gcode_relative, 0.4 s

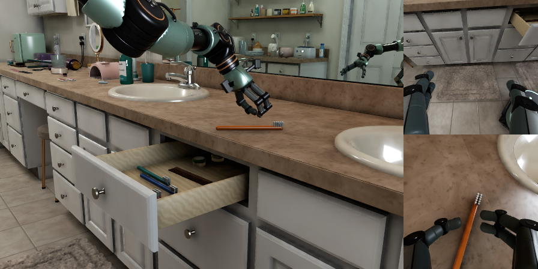R 489 -704 202, 10 -55 -83, -86 -47 21, 29, tips 0 -23 130, 12 23 131, -12 23 131. L 473 307 160, 56 -54 -63, -74 -67 -9, 126, tips 0 75 145, 12 -74 147, -12 -74 147. Camera -545 -671 407, 96 12 -25, 12 -99 0

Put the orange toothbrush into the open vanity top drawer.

T1 G91 G1 X0.1 Y-11.4 Z-6.6 A0.0 B-1.0 C-2.9 S29.2
